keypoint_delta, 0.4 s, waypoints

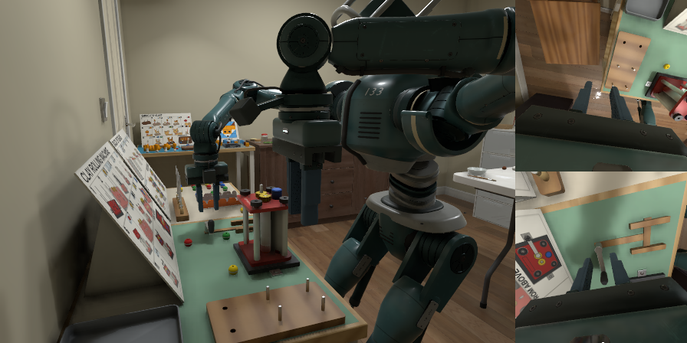R -142 291 866, 1 100 1, 94 -1 34, 32. L 58 145 412, 0 100 0, -29 0 96, 33. Base. Camera 372, 0 22 98, 100 1 0

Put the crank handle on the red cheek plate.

R495558503498499503500499498 L500500500 B500500500
